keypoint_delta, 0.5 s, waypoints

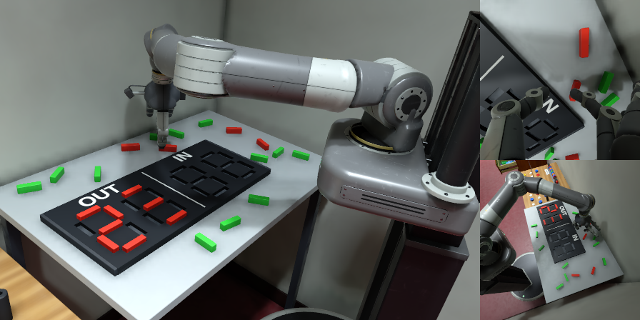R -171 565 1135, -1 100 5, -21 -5 98, 37, tips 0 -31 176, 30 125 157, 0 29 178, -30 124 157. Camera 1439, 5 48 88, 99 -11 0

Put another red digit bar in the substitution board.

R514518548491501503510501496t500500500i500500500m500500500r500501500
